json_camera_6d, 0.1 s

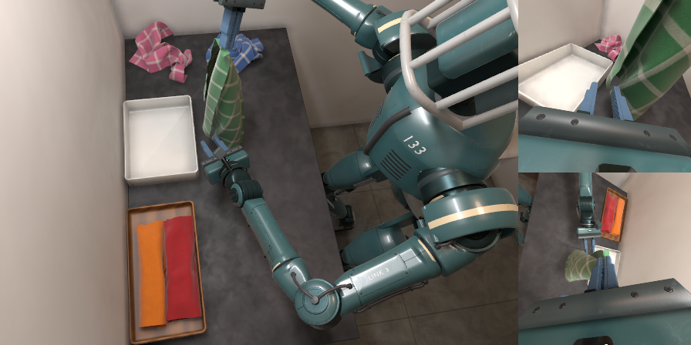R -64 -262 802, -26 81 52, -69 22 -69, 2. L -129 -78 1070, -48 -61 63, 87 -41 26, 26. Camera 1063, 6 -42 -91
{"right": {"position": [-0.064, -0.262, 0.802], "rotation": [0.673, 0.540, -0.505, -0.691, 0.217, -0.689], "gripper": 0.002}, "left": {"position": [-0.129, -0.078, 1.070], "rotation": [-0.102, -0.675, -0.731, 0.872, -0.414, 0.261], "gripper": 0.026}}

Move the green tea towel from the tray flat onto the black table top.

{"right": {"position": [-0.064, -0.262, 0.802], "rotation": [0.674, 0.540, -0.505, -0.691, 0.218, -0.689], "gripper": 0.000}, "left": {"position": [-0.128, -0.083, 1.074], "rotation": [-0.102, -0.677, -0.729, 0.872, -0.413, 0.262], "gripper": 0.024}}
